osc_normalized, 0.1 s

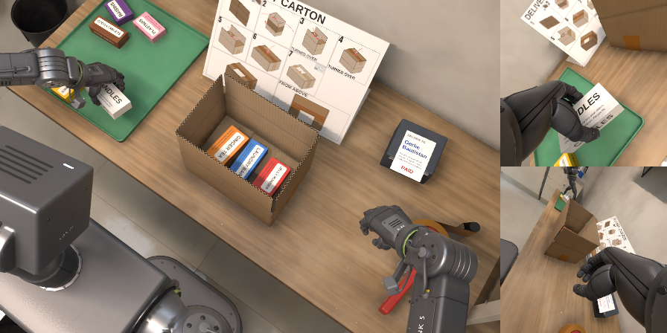R 414 -345 273, 0 0 -100, 42 91 0, 12, tips 13 27 104, 18 52 105, 3 52 105, -10 52 102, -23 54 92. L 398 348 115, -10 3 -99, -96 24 10, 49, tips 13 -9 105, 17 -70 105, 3 -70 105, -11 -70 102, -23 -73 92. Base. Camera 108 -283 1182, 30 21 -93, 58 -82 0

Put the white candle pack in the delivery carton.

[0.000, 0.000, 0.000, 0.000, 0.000, 0.000, 0.70, 0.000, 0.000, 0.000, 0.000, 0.000, 0.000, 0.000, 0.000, 0.000, 0.000, 0.000, 0.000, 0.000, 0.000, 0.000, 0.038, -0.124, 0.098, -0.041, -0.021, -0.145, 0.15, 0.000, 0.000, 0.000, 0.000, 0.000, 0.000, 0.000, 0.000, 0.000, 0.000, 0.000, 0.000, 0.000, 0.000, 0.000, 0.000, 0.000, 0.000]
